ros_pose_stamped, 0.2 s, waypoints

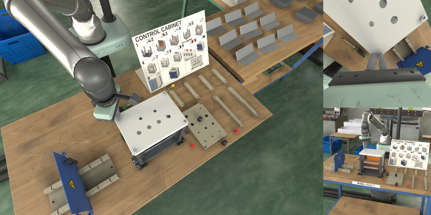R 650 -86 236, 0 0 -100, 79 -61 0, 9. Base. Camera 935 -81 750, -40 26 -88, 52 86 2
pose: {position: {x: 0.6500, y: -0.0858, z: 0.2362}, orientation: {x: -0.897, y: -0.443, z: 0.000, w: 0.001}}
gripper: {position: 0.0094}
base: {forward: 0.0000, left: 0.0000, turn_left: 0.000}

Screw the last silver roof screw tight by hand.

pose: {position: {x: 0.6512, y: -0.0854, z: 0.2363}, orientation: {x: -0.979, y: -0.202, z: 0.000, w: 0.001}}
gripper: {position: 0.0000}
